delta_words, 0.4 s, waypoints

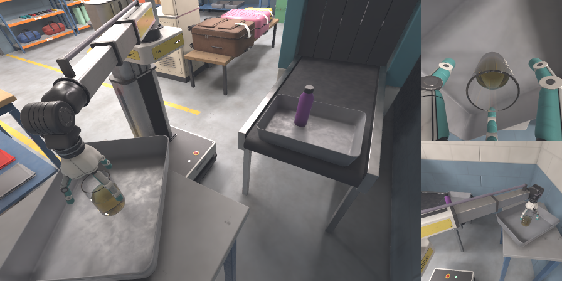R -362 491 366, 0 100 0, 85 0 52, 142, tips 0 -78 147, 68 40 147, -68 40 147. Camera 784, -5 68 74, 100 8 0

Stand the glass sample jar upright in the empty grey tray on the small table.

R up 49 open 1t500497500i502501500m498501500
